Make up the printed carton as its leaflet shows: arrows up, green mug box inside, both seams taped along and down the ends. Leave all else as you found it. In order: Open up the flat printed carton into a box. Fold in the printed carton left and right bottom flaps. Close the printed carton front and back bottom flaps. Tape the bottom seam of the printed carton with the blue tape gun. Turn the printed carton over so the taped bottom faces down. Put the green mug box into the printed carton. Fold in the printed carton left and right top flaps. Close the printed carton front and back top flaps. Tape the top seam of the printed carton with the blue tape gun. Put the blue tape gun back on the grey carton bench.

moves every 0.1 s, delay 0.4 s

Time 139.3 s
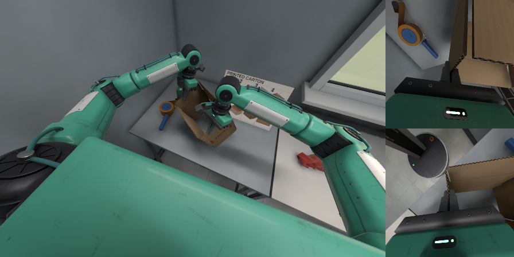C556 R517620329479597485447502585003e610586297 L487619383478596485553499415003e415585349

R483501503498517516500 L519500508498518514500e554478500
R482502502499515511500 L515501504499515510500e541486498
R483502501499513507500 L511502502500513505500e527490497
R484500501500511504500 L507502501500511502500e517493498
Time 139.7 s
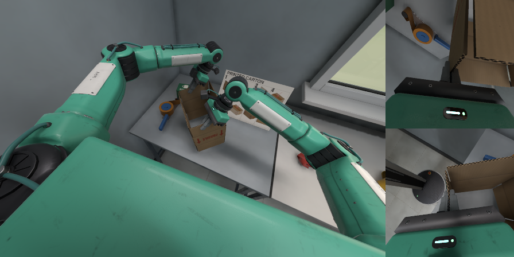C556 R507616332447584485473501596003e610597291 L494616393446583484527499404003e437558359

R486500501500508502500 L504501500500509500500e510493499
R489500501500507501500 L503501499500507499500e505494499
R492501500500505501500 L502501499500505498500e503493499
R496501499500503501500 L501502498500503498500
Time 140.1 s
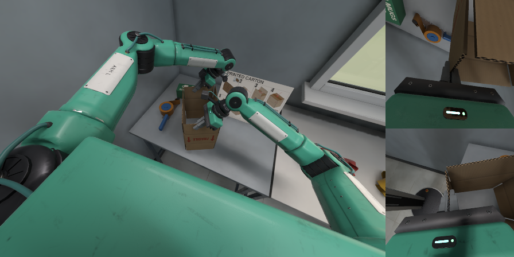C556 R501618334434575495492500600003e609606286 L499616395433574495508500400003e454550359

R499502499501502501500 L501503498500502498500e504498500
R500504499501502502500 L500505498e505496499
R500505499 L501505498500501498500e505497499
hold
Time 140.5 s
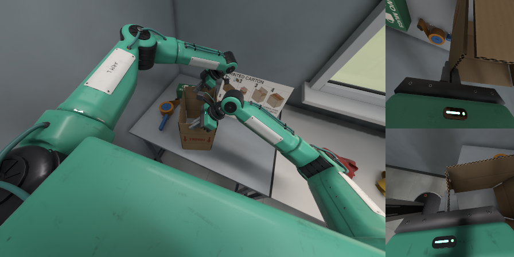C556 R496618334433575502504500600003e607608286 L500617396432574503496500400003e457546359

hold
hold
hold
hold
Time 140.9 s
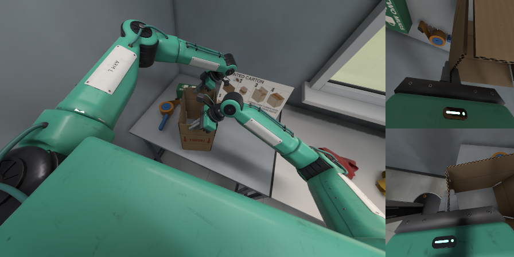C556 R496620334433575504506500600003e607609285 L500619396433574504494500400003e458544358

hold
R499498499
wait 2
R499499499
B500500496
B501502486
B502504474
B502505462
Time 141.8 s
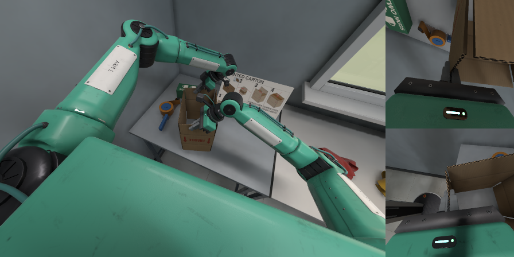C556 R496620334434575504506500600003e607609285 L500619396433574504494500400003e458544358

B502506451
B503507442
B504508435
B504508430
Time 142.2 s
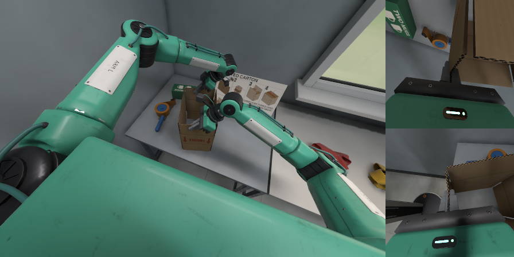C556 R496620334434575504506500600003e606609286 L501619396433574505494501400003e457544358

B504509426
B505509426
B505509427
R499498499500500502500 B504508431
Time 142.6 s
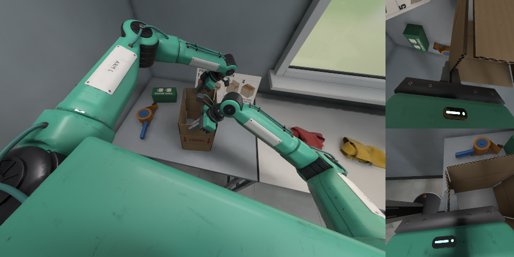C556 R496620334434575504506500600003e606609288 L500619396433574504494501400003e455544357

B503508436
B503507443
B503506454
B502504464
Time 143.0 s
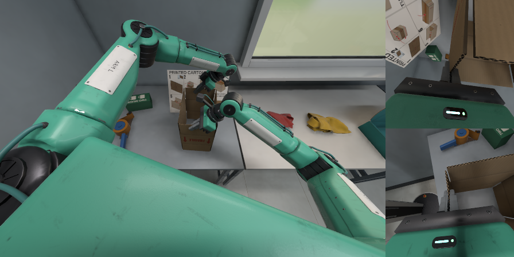C556 R496620334433575504506500600003e607609285 L500619396433574504494500400003e458544358

B501503476
R499499499 B501501488
hold
hold
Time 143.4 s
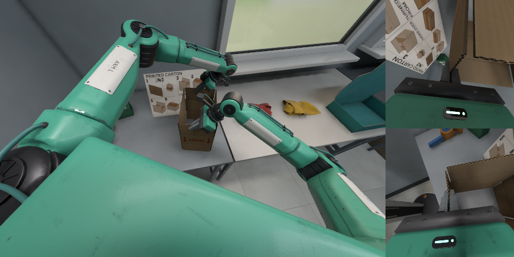C556 R496620334433574504506501600003e606609286 L500619396433574504494500400003e456544358

R500505499500500501500 L499505499500500499500
R501511498 L499511499
R501513498 L499513499
R501512498 L500512499500500498500
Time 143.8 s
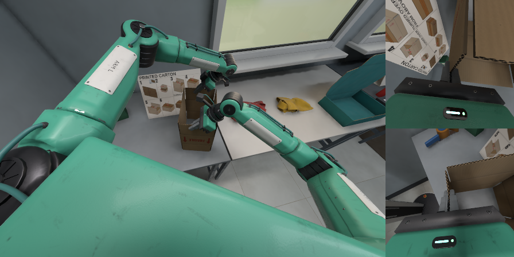C556 R496620334433575503506501600003e607609285 L500619396433574504494501400003e458544358

R500507498 L500507499
hold
R500502498500500501500
hold
